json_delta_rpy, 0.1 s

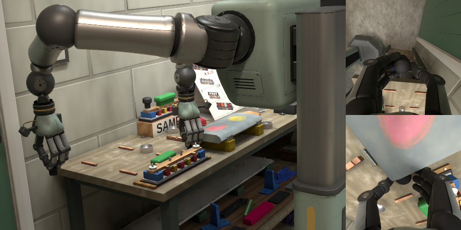R 471 -184 46, 0 0 -100, -91 42 0, 43, tips 0 -32 145, 23 29 147, 0 29 147, -23 28 147. L 567 357 119, 1 -1 -100, 100 4 1, 31, tips 0 22 145, 23 -15 145, 0 -26 147, -23 -13 144. Base. Camera -568 1221 585, 60 -76 -25, -79 -60 -6

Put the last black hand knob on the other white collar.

{"right": {"position": {"x": -0.4, "y": 0.4, "z": 0.5}, "rotation": {"roll": -0.1, "pitch": 0.1, "yaw": 0.5}, "grip": 0.14, "thumb": {"thumb_x": 0.0, "thumb_y": 3.3, "thumb_z": 0.1}, "index": {"index_x": 0.0, "index_y": -2.6, "index_z": 0.0}, "middle": {"middle_x": 0.0, "middle_y": -2.4, "middle_z": 0.0}, "ring": {"ring_x": 0.0, "ring_y": -2.9, "ring_z": 0.0}}, "left": {"grip": 0.13}}
